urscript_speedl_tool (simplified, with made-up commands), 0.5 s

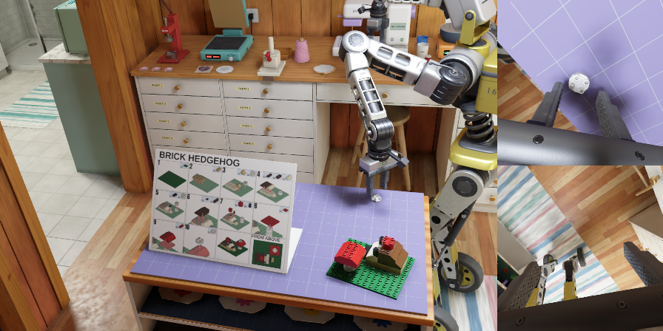R 479 790 2084, 0 100 0, 58 0 81, 110. L 327 962 1299, 0 100 0, -88 0 -47, 45. Base. Camera 1019, -4 55 84, 100 8 0

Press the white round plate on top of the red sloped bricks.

right: speedl(in_tool([0.000, 0.000, 0.000, 0.00, 0.00, 0.00]), a=5)
right: rq_move(0)
left: speedl(in_tool([-0.003, -0.002, 0.056, 0.00, 0.00, 0.00]), a=5)
left: rq_move(152)
set_base([0.000, 0.000, 0.000])
